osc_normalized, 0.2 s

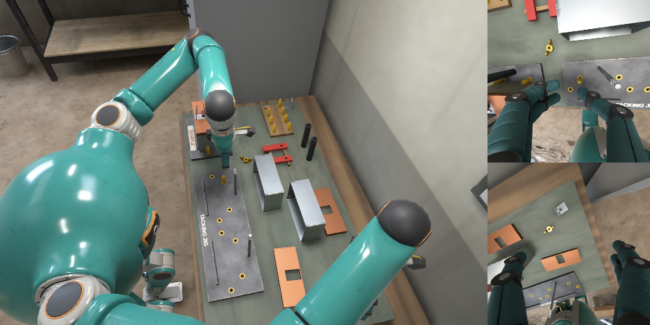R 613 -207 197, 0 0 -100, -27 -96 0, 126, tips 0 -75 146, 12 74 147, -12 74 147. L 370 182 143, 4 18 -98, -5 -98 -18, 25, tips 0 22 145, 12 -21 147, -12 -20 146. Base. Camera 350 -397 854, 8 61 -79, 99 -11 1

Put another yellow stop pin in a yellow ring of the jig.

[0.000, 0.000, 0.000, 0.000, 0.000, 0.000, -1.00, 0.000, 0.000, 0.000, 0.000, 0.000, 0.000, 0.000, 0.000, 0.000, 0.219, 0.164, 0.086, -0.034, 0.011, 0.393, 0.60, 0.000, 0.000, 0.000, 0.000, 0.000, 0.000, 0.000, -0.007, 0.000, 0.000, 0.000, 0.000]
